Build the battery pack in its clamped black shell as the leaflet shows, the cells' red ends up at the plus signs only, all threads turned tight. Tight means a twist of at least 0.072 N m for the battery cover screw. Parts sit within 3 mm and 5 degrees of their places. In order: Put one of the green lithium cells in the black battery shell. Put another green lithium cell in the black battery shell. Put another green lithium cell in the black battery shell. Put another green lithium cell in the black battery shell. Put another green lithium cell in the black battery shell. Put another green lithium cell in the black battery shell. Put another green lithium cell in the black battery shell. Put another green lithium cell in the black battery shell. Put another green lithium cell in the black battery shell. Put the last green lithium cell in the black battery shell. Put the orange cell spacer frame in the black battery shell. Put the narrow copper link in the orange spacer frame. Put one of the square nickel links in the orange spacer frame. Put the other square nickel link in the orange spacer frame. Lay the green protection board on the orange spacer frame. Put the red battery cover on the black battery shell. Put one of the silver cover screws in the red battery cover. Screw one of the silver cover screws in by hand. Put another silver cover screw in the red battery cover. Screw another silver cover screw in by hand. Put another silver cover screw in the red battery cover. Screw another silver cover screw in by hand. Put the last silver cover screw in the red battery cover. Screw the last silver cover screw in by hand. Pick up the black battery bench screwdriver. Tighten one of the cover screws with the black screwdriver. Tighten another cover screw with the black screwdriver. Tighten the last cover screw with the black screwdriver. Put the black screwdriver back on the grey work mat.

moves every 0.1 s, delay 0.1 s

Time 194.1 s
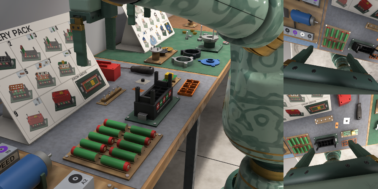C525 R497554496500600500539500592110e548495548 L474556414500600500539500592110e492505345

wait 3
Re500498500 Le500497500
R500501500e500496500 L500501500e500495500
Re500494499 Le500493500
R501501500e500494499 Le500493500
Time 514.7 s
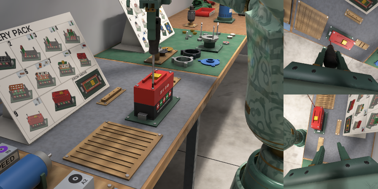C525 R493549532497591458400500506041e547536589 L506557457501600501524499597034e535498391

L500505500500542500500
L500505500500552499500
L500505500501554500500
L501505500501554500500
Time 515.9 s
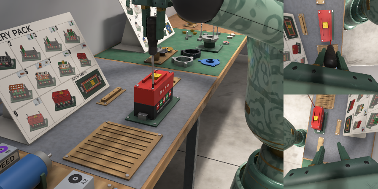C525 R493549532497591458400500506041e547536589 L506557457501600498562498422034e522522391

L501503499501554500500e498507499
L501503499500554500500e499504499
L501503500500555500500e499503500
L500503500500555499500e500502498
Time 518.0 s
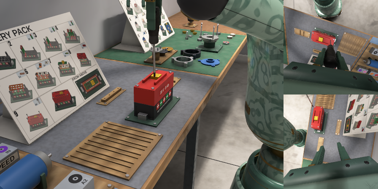C525 R493549532497591458400500506041e547536589 L506549459503599514479514403034e525518386

L500486509515451487500
L500489510515452484500
L499492509515453481500
L499495509515454478500
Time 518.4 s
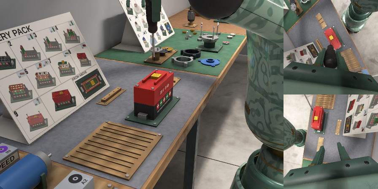C525 R493549532497591458400500506041e547536589 L505544464504593538551530420034e529517379

R501499498 L499498509515456475500
R503499489 L499501509515458472500e508507482
R506500477 L499504508515459470500e509508481
R511500458 L499507508514461467500e508509483
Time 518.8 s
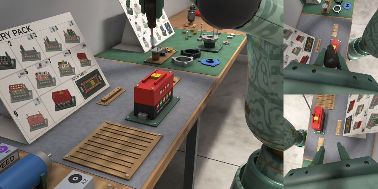C525 R493549529497591458400500507041e545537587 L504543468505580560596513474034e532520371

R514500442 L500510508514463464500
R515500434 L499513508514466462500
R516499433 L499515507514468461500
R516499438 L499516506513472463500e503524487
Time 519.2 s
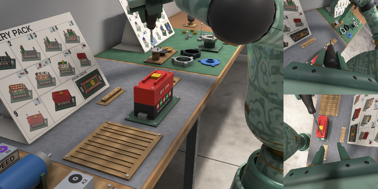C525 R499549505497591458400500506041e536538575 L504548471507562578589462523034e535526365

R514499446 L499514506511477468500e502525489
R510499461 L499510504508484477500e501520493
R507499476 L501505503505490486500e501512496
R504500489 L501503502503496494500e501507497
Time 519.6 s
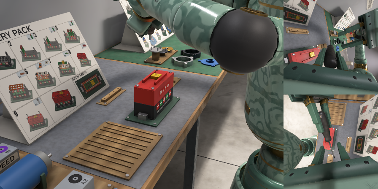C525 R504549486497591458400500506041e531538565 L503553473505549587559428537034e535533362

L501500501501499498500
hold
hold
hold
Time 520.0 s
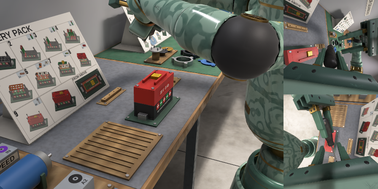C525 R505549484497591458400500507041e530538563 L503554473504547588552424538034e535534362

R500506497500499501500
R500513494
R500518492500499500500
R500520491e497517494
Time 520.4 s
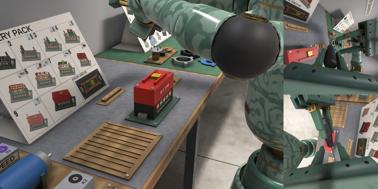C525 R504552482497591458400499506041e529540563 L503554473504547588553424538034e535534362

R501517492
R501512494
R501506497
hold
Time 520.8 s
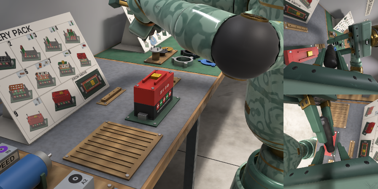C525 R504559479497591458400500505041e528546561 L503554473504547588553424538034e535534362

hold
R500499500500500500476
hold
hold
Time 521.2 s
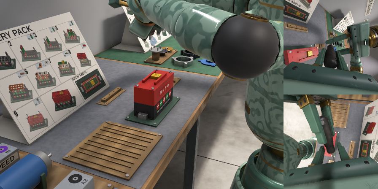C525 R504559479497591458400500505033e528546561 L503554473504547588553424538034e535534362

hold
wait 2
L501500500500500500521
hold
hold
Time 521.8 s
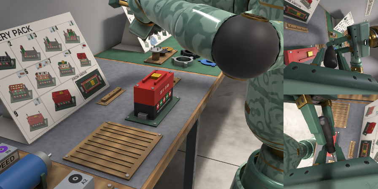C525 R504559479498591458400500505026e528546560 L503554473503547588553424538055e535534362

L501499500
L501497496
L500493488
L500488478
L500483469e515506484
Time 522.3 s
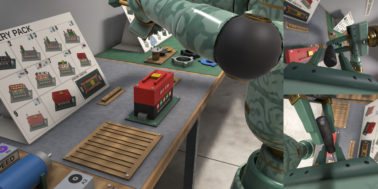C525 R504559479497591458400500505026e528546561 L503552470504547588553424538055e538535359

L499481465e517506483
R501499500 L499481465e517505484
R500501505500498500500 L499483470e515502487
R499506513501495501500 L500488478e510500492
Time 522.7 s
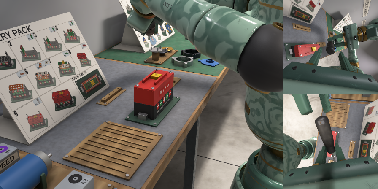C525 R504559479498591458400500505026e528547561 L503545456503547588553424538055e545537352

R496512527503491502500 L500493488e506498496
R493519542506486503500 L500497496
R491520555507482504500
R491518562508480504500
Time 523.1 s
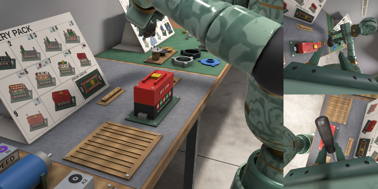C525 R502566492501593463401496488026e533547572 L502542451504547588553424538055e547536351

R490512564508479504500
R489506565508479504500
R489505566508479504500
R489509565508478505500
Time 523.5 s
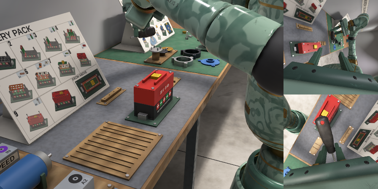C525 R497571519505596474409494459026e542541585 L502542451504547588553424538055e547536351

R490520561509477505500
R491534554509477505500
R493545545509478505500
R494553538509478505500
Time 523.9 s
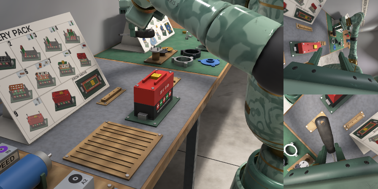C525 R493582543505599486428494431026e549541592 L502542451504547588553424538055e547536351

R495555532508480505500
R496552527507482504500
R497544520506486503500
R498536513504491502500
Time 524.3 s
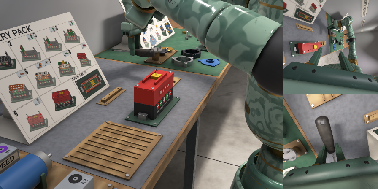C525 R491604556502600498450499413026e552549594 L502542451504547588553424538055e547536351

R499527507502495502500
R500520502
R500514500
R500510500
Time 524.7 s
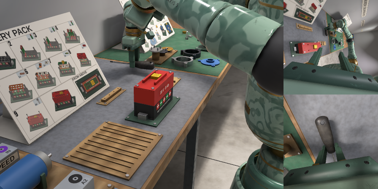C525 R490615559500600500456500410026e553553594 L502542451504547588553424538055e547536351

R500507500
R501507500
R501506499
hold
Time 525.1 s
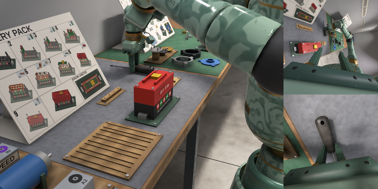C525 R490619559500600500456500410027e553555594 L502542451504547588553424538055e547536351

hold
hold
hold
R501502500500500500511
hold
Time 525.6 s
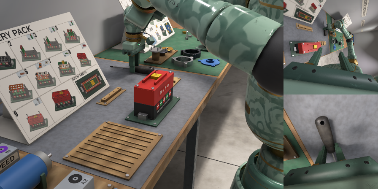C525 R490619559500600501455500410028e553555594 L502542451504547588553424538055e547536351

hold
hold
R500497500
R500492499
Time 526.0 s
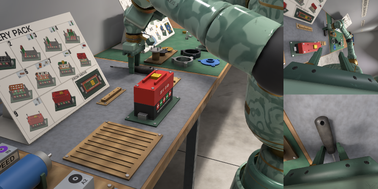C525 R490619559500600501456501410037e553555594 L502542451504547588553424538055e547536351

R501485499
R503477498
R507472496
R514467490
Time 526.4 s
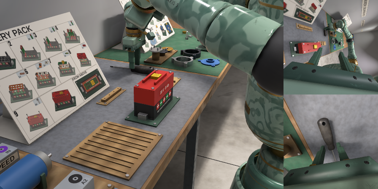C525 R491611558500600501456500410037e553551595 L502542451504547588553424538055e547536351

R521465485
R523467484
R521472486
R516481490
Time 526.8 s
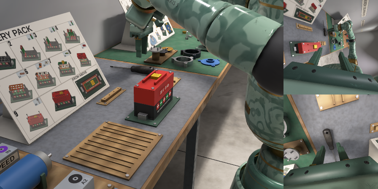C525 R499599552499600501456501410037e556546597 L502542451504547588553424538055e547536351

R510488494
R505494497
hold
hold
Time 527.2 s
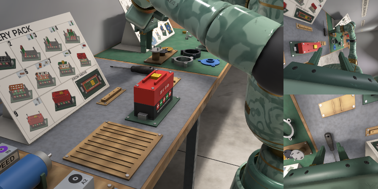C525 R503594550500600501456501410037e557544598 L502542451504547588553424538055e547536351

hold
hold
hold
hold
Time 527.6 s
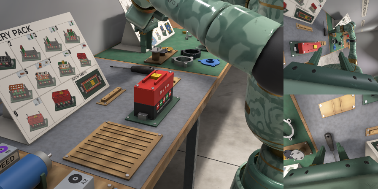C525 R503594550500600501456501410037e557544598 L502542451504547588553424538055e547536351

hold
hold
hold
hold
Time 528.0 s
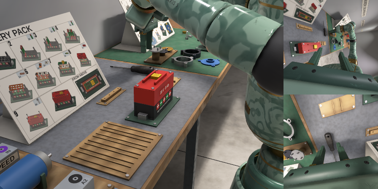C525 R503594550500600501456501410037e557544598 L502542451504547588553424538055e547536351

done
